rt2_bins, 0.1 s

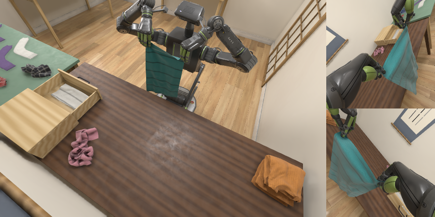R 384 -120 374, 15 6 -99, 90 42 16, 0, tips 11 43 123, 21 47 125, 3 50 127, -12 47 122, -27 49 109. L 383 111 373, 13 -10 -99, -77 62 -17, 0, tips 13 -57 121, 22 -51 126, 3 -46 125, -13 -47 122, -28 -49 109. Base. Camera 1057 329 886, -51 -24 -83, -49 87 5

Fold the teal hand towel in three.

0 128 128 118 128 129 128 255 128 128 128 128 128 128 128 128 128 128 128 128 128 128 128 128 128 118 130 129 128 255 128 128 128 128 128 128 128 128 128 128 128 128 128 128 128 128 128 128
